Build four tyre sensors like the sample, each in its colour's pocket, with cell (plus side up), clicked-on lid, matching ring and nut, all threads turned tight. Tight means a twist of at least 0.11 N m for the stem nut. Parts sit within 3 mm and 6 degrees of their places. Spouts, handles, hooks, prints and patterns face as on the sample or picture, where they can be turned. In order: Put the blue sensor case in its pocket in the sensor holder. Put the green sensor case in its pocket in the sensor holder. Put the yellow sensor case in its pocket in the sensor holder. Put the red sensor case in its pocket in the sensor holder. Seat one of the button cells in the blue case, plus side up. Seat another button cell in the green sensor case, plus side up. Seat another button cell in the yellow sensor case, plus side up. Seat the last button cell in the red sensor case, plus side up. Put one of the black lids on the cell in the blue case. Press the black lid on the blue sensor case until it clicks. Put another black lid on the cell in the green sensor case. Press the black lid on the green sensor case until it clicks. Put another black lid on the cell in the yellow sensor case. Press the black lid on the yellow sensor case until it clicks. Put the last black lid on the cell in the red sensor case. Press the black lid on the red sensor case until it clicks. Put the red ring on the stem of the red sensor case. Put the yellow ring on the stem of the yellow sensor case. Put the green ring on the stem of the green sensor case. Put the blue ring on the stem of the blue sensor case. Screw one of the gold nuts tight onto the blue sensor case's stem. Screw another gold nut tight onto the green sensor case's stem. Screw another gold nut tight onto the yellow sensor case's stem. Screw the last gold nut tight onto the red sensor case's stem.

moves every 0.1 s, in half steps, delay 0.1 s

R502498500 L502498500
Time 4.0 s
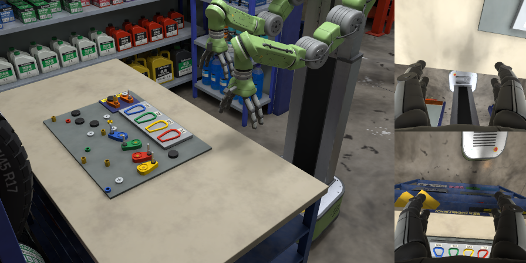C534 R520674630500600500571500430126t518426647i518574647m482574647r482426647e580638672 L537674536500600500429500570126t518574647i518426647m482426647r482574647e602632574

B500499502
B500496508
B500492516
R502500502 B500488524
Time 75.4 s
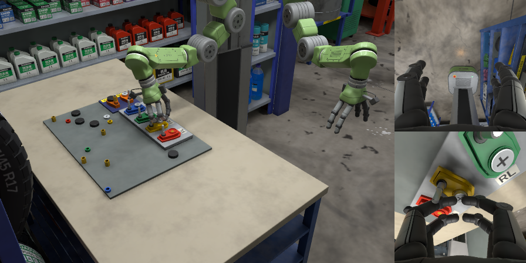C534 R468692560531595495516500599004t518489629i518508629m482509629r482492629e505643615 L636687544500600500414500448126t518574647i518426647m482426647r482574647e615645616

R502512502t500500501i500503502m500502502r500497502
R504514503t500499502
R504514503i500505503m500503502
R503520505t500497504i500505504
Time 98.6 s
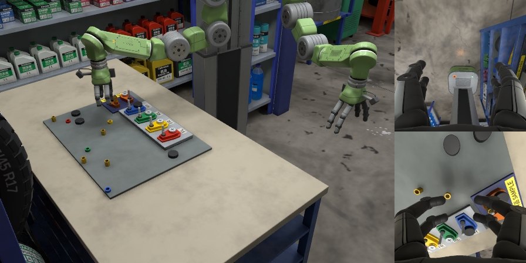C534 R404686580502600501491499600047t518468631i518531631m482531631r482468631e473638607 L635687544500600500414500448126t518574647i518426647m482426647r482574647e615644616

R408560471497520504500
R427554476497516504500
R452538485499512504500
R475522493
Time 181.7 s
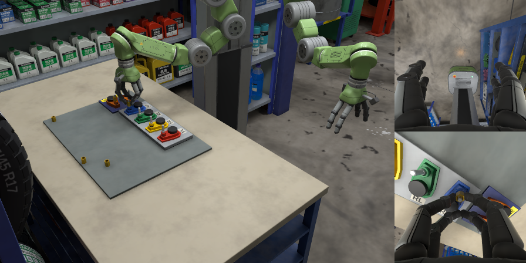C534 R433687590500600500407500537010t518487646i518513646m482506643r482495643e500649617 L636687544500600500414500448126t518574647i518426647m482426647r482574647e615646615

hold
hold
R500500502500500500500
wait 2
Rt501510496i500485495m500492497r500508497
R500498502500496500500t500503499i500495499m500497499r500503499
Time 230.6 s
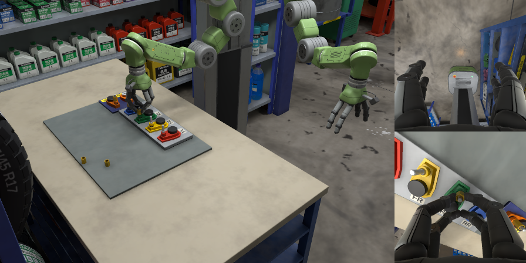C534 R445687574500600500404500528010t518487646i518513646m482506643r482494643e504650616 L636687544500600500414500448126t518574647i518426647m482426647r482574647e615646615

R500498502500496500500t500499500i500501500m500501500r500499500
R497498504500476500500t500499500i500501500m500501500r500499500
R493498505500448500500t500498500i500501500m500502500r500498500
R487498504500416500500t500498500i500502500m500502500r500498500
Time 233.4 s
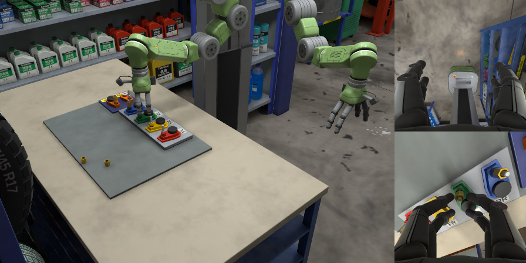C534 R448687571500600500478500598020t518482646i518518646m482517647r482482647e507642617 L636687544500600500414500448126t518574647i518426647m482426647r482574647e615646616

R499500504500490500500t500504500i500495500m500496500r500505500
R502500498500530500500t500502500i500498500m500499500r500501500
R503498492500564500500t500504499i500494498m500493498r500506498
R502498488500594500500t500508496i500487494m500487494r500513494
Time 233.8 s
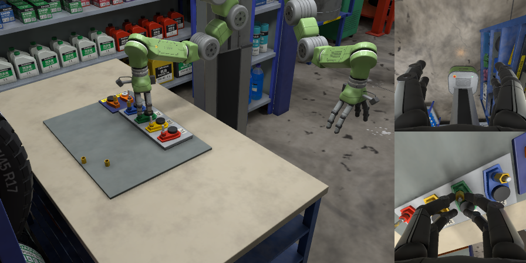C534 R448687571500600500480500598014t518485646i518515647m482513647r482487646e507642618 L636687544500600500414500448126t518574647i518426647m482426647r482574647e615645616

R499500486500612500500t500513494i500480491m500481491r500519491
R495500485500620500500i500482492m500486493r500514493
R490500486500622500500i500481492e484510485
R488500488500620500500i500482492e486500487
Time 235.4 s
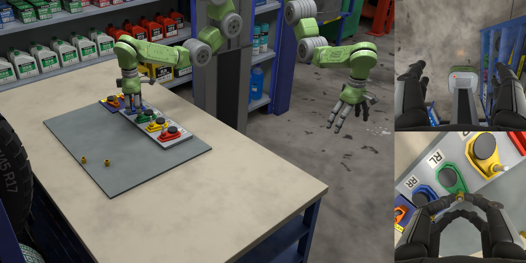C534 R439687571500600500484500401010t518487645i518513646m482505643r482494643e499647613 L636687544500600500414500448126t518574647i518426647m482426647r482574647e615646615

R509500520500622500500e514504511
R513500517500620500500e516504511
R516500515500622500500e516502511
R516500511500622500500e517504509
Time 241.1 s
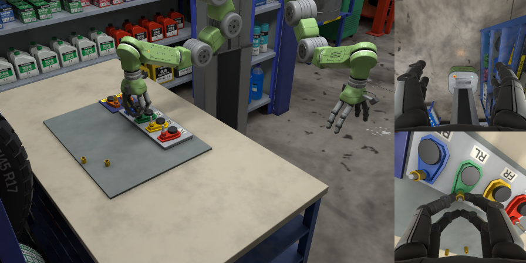C534 R442687566500600500589500454010t518488646i518513646m482505644r482494644e500646612 L636687544500600500414500448126t518574647i518426647m482426647r482574647e615646615

R489500516500622500500e498500502
R492500519500622500500e499502504
R496500520500622500500e503504507
R500500520500622500500e507502507
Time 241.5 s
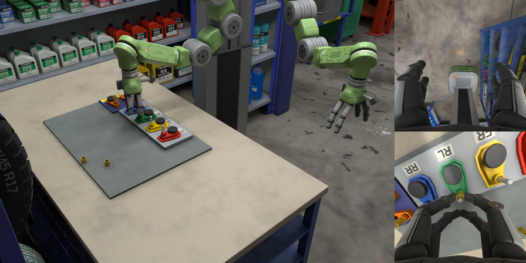C534 R439687569500600500521500402010t518487646i518513646m482505644r482494644e499646612 L636687544500600500414500448126t518574647i518426647m482426647r482574647e615646615

R504500521500622500500e510500510
R509500520500624500500e512500510
R511500518500622500500e514502511
R514500515500622500500e516504511
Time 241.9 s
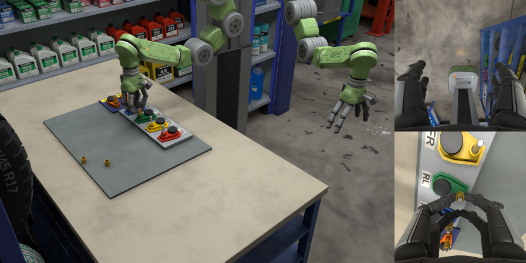C534 R440687573500600500439500421010t518487646i518513646m482505644r482494644e501647614 L636687544500600500414500448126t518574647i518426647m482426647r482574647e615646615

R516500511500622500500e517504509
R519500508500620500500e513510506
R517500505500606500500 Le500496498
R514500503500586500500
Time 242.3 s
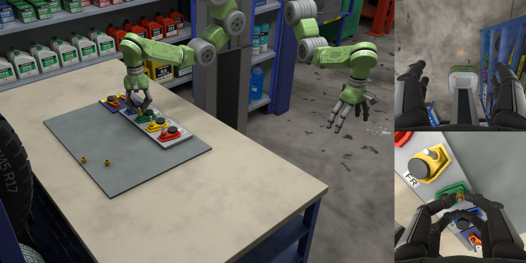C534 R444687574500600500400500494010t518488646i518513646m482505644r482494644e504648616 L636687544500600500414500448126t518574647i518426647m482426647r482574647e615646615

R508500501500552500500
hold
Ri501482492
Ri501482492
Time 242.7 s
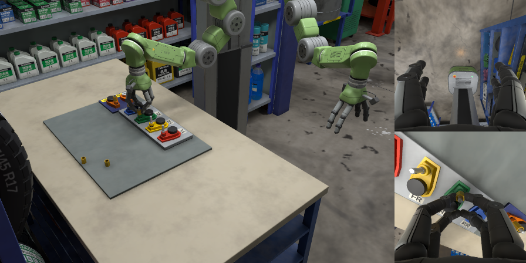C534 R445687574500600500403500525010t518488646i518513646m482505644r482494644e505650616 L636687544500600500414500448126t518574647i518426647m482426647r482574647e615646615

Rt500510496i501486495m500491496r500509496
R500498502t500503499i500495499m500497499r500503499
R500498502500496500500t500499500i500501500m500501500r500499500
R497498504500478500500t500499500m500501500r500499500
R493498503500454500500t500498500i500502500m500502500r500498500
R487498502500424500500t500498500i500502500m500502500r500498500
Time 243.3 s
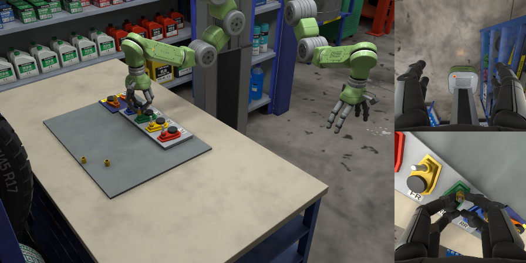C534 R445687574500600500401500515014t518486646i518515646m482507644r482492644e504649616 L636687544500600500414500448126t518574647i518426647m482426647r482574647e615646615

R486498501500402500500t500494500i500505500m500508501r500492501
R484496499500392500500i500505500m500510501r500491501
R485498495500388500500m500510501r500491501
R487498492500388502500i500501500m500507501r500494501
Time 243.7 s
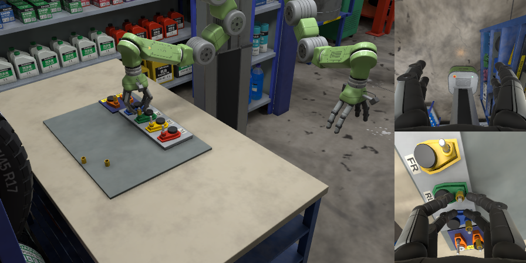C534 R441687574500600500414501449024t518480646i518520646m482515645r482485645e503646615 L636687544500600500414500448126t518574647i518426647m482426647r482574647e615646615

R490498488498388502500m500504501r500496501
R492498486498388500500e495474495 Le500500498
R496498487500388500500e493480493
R501498486500390502500e495490493
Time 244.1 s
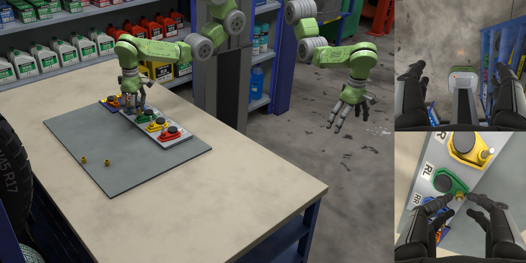C534 R439687571501600500478500403025t518479646i518520646m482520646r482480646e501642614 L636687544500600500414500448126t518574647i518426647m482426647r482574647e615646615

R503498484500388502500e497500493
R506498487500388500500e497498493
R508498489500388500500e499500496
R512496490498390500500e502500498
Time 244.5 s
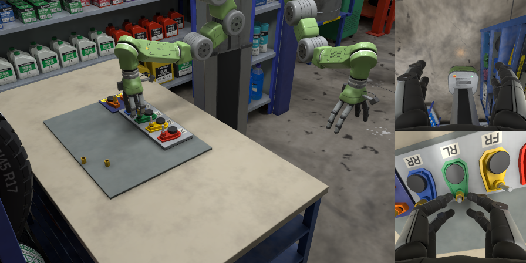C534 R440687567500600500554500416025t518479646i518520646m482520646r482480646e500640613 L636687544500600500414500448126t518574647i518426647m482426647r482574647e615646615

R514498492500392500500t500502500i500498500m500498500r500501500e506500501
R513498496500410500500t500508500i500492500m500493500r500507500e506500501
R511500498500434500500t500503499i500497499m500497499r500503499
R506500501500464500500t500511496i500483494m500483494r500517494
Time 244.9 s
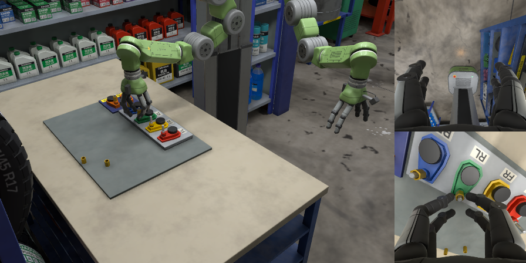C534 R442687566500600500595500470017t518484646i518517646m482517646r482483646e501640613 L636687544500600500414500448126t518574647i518426647m482426647r482574647e615646616

Rt500503501i500497501m500497501r500502501
Rt500497502i500503502m500499502r500501502
R499498504498506500500m500502503r500498503
R497500504498530500500t500510495i500485493m500488494r500512494
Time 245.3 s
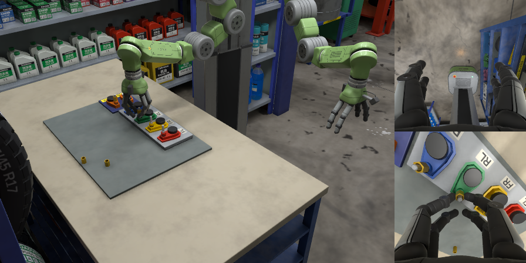C534 R443687565500600500598500480015t518484647i518515647m482511646r482488646e501640613 L636687544500600500414500448126t518574647i518426647m482426647r482574647e615646616

R491500504500560500500t500524488i500467482m500470483r500529483
R488500508500588500500t500531482i500459472m500463473r500537473
R488500512500604500500t500529483i500460473m500467476r500533477
R489500516500612500500i500461474m500468477
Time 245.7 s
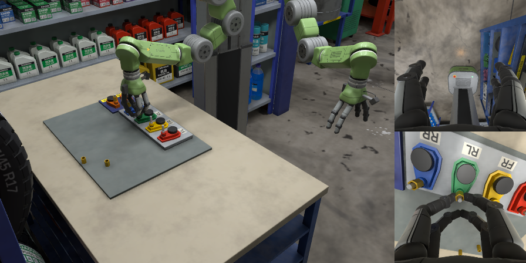C534 R441688566500600500578500438009t518487645i518512645m482505643r482495643e500642612 L636687544500600500414500448126t518574647i518426647m482426647r482574647e615646616

R490500519500614500500t500528484r500532478
R496500520500614500500
R501500518500614500500e501514504
R503500519500614500500e505506507
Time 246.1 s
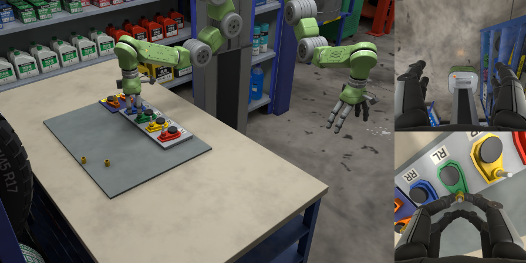C534 R439688570500600500508500400009t518487645i518512645m482505643r482495643e499647613 L636687544500600500414500448126t518574647i518426647m482426647r482574647e615646616

R505502519500608500500e509502508
R506502513500584500500e509500508
R504502509498556500500e505502505
R503502505500528500500e504504503
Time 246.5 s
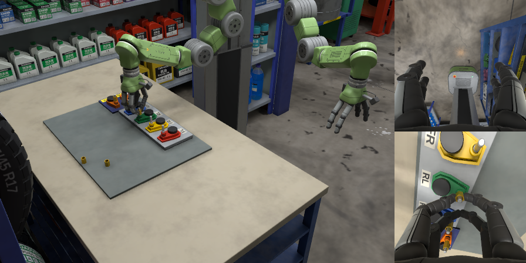C534 R440688572500600500444500417009t517487645i518512645m482505643r482495643e501647614 L636687544500600500414500448126t518574647i518426647m482426647r482574647e615646616

R502502502500510500500
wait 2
R502500502t501515493i500478489m500482490r500518490
R502496502t500499500i500499500m500499500r500501500
Ri500501500m500501500r500499500
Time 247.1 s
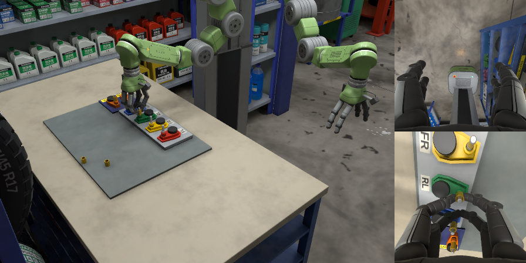C534 R440688573500600500438500422009t517487645i518512645m482505643r482495643e501648614 L636687544500600500414500448126t518574647i518426647m482426647r482574647e615646615

R500494500t500499500i500501500m500501500r500499500
Rt500499499i500501499m500501499r500499499
Rt500498500i500502500m500502500r500498500
R501498504t501494500i500506500m500509501r500491501
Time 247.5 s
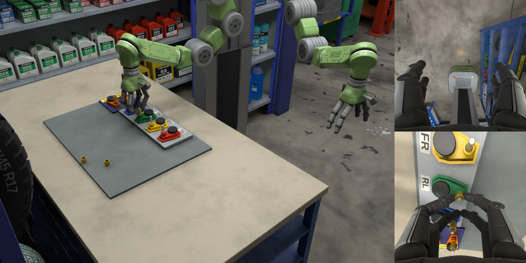C534 R440687572500600500438500422015t517484646i518514646m482507644r482493644e501647614 L636687544500600500414500448126t518574647i518426647m482426647r482574647e615646615

Rt501494501i500506501m500511502r500489502
Rt501496501m500510502r500490502
Rt501500501m500507502r500494502
R500496502t501501500r500496501
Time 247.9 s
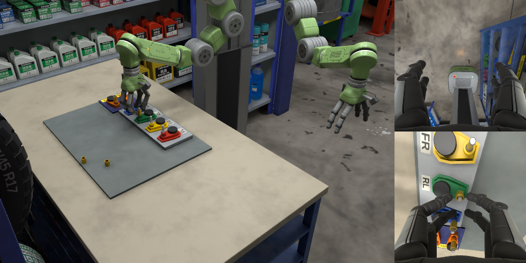C534 R440687573500600500438500422026t518478646i518520646m482517645r482483645e501647614 L636687544500600500414500448126t518574647i518426647m482426647r482574647e615646616

R500490502r500498501
R502480502e500476500 Le500500498
R502472502e500470500
R497460495500496500500
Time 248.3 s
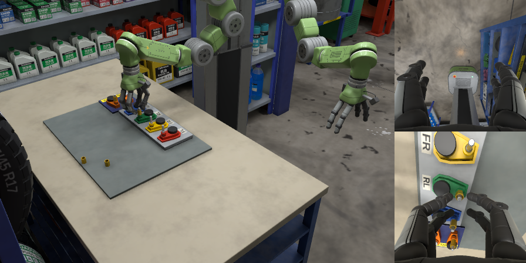C534 R440685573500600500438500422025t519479646i518521646m482520647r482479646e501645614 L635687544500600500414500448126t518574647i518426647m482426647r482574647e615646615

R488452486500488502500
R474454465502474502500
R460460442503460505500
R446472419503446507500
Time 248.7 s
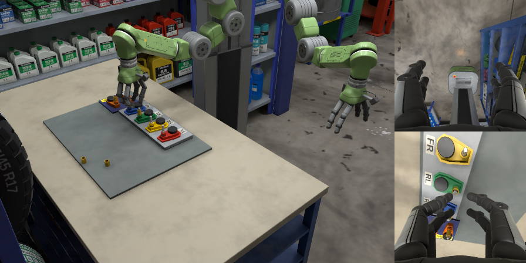C534 R437676567499600501449500414025t519479646i518521646m482520647r482479647e495637609 L636687544500600500414500448126t518574647i518426647m482426647r482574647e615646616

R437486403502436509500
R432506394500430510500
R433522392500430512500
R434536394498430512500
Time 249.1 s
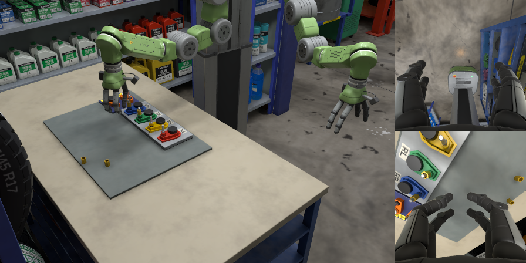C534 R425674550494600502485501401025t519479646i518521646m482521647r482479647e484633597 L635687544500600500414500448126t518574647i518426647m482426647r482574647e615646616

R436544395496430511500
R438550395494430511500
R438550395492430513500
R444546404490436510500
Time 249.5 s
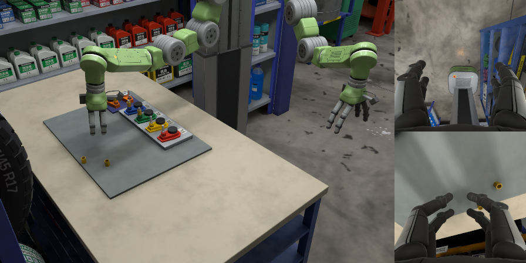C534 R411683527488599497534501406025t519479646i518521646m482521647r482479647e473632583 L636687544500600500414500448126t518574647i518426647m482426647r482574647e615646616

R452540418490442508500
R466528441491456506500
R478516463493470507500
R489508484495484505500
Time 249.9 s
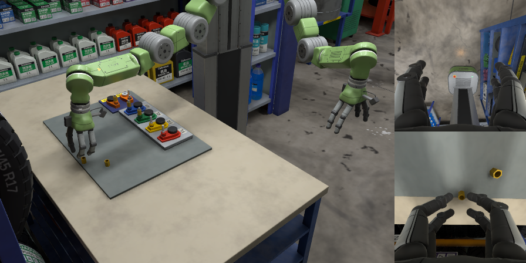C534 R401691509487598488569500427025t519479646i518521646m482521647r482479647e464624573 L635687544500600500414500448126t518574647i518426647m482426647r482574647e615646616

R497502495
hold
hold
R501506504
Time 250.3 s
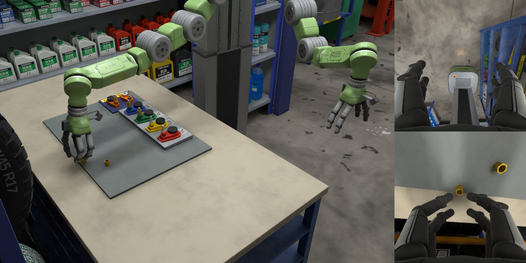C534 R400693507486598485574500432025t519479646i518521646m482521647r482479647e463623571 L636687544500600500414500448126t518574647i518426647m482426647r482574647e615646616

R501514504500498500500
R501520504
R502518502t500502500i500498500m500497500r500503500
R504514503t500504500i500496500m500495500r500505500
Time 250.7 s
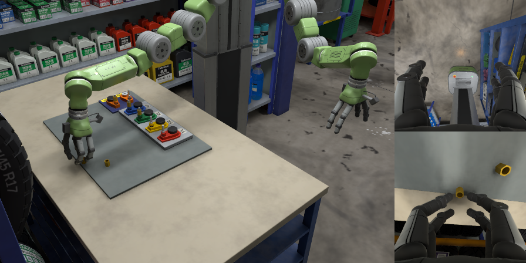C534 R400696507486598485574500433025t519479646i518521646m482521647r482479647e462624571 L636687544500600500414500448126t518574647i518426647m482426647r482574647e615646616

R502506502t500504500i500496500m500495500r500505500
R501502504t500504500i500496500m500495500r500505500
Rt500504500i500496500m500495500r500505500
Rt500504500i500496500
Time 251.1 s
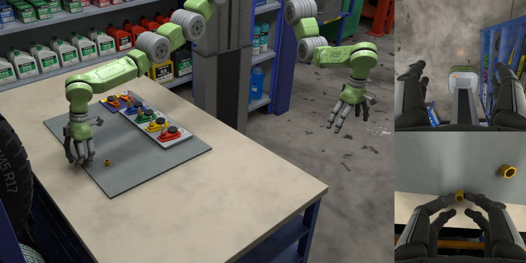C534 R400698507486598485574500433017t519484646i518517646m482516647r482484647e462624571 L636687544500600500414500448126t518574647i518426647m482426647r482574647e615646616

Rt500501500i500498500m500497499r500503499
Rt500506497i500491496m500491496r500509496
Rt500511495i500483493m500484493r500515493
R503496505t500513494i500481491m500483492r500517492
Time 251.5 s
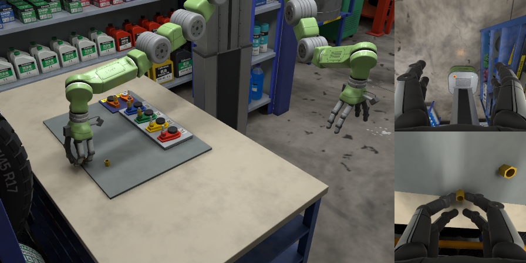C534 R400698507486598485574500433012t519486646i518514646m482510646r482490646e462624571 L636687544500600500414500448126t518574647i518426647m482426647r482574647e615646616

Ri500481492
hold
hold
R512492510498492500500
